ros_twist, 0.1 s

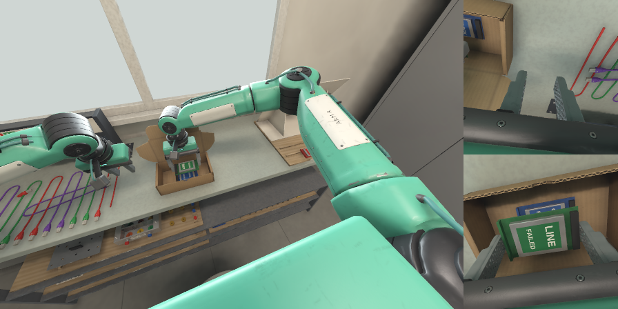R 581 6 880, -1 0 -100, 3 100 0, 93. L 551 193 960, 34 -1 -94, 3 100 0, 35. Base. Head -20 45. Camera 132 -26 1355, 66 -24 -71, -34 -94 0

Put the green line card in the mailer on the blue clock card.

right_twist: {linear: {x: 0.005, y: 0.026, z: -0.123}, angular: {x: 0.00, y: 0.00, z: 0.00}}
right_gripper: {position: 0.087}
left_twist: {linear: {x: 0.000, y: 0.000, z: 0.000}, angular: {x: 0.00, y: 0.00, z: 0.00}}
left_gripper: {position: 0.035}
cmd_vel: {linear: {x: 0.000, y: 0.000}, angular: {z: 0.00}}
head: {pan: 0.00, tilt: 0.00}
